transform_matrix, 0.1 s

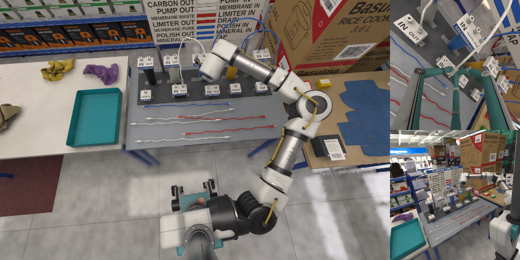R 734 -197 1009, 53 -17 -83, 14 -95 29, 6, tips 0 -12 198, 2 7 196, -5 7 197. Base. Camera 158 -16 1737, 35 -5 -93, -16 -99 0
matrix: 0.835 0.143 0.532 0.734 0.270 -0.948 -0.171 -0.197 0.480 0.286 -0.830 1.009; gripper: 0.006; thumb: 0.000 -0.012 0.198; index: 0.002 0.007 0.196; middle: -0.005 0.007 0.197
base: 0.000 0.000 0.000

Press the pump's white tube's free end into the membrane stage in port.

matrix: 0.729 0.067 0.682 0.774 0.202 -0.972 -0.121 -0.172 0.654 0.226 -0.721 1.039; gripper: 0.056; thumb: 0.000 0.025 0.180; index: -0.033 -0.019 0.171; middle: 0.034 -0.020 0.171
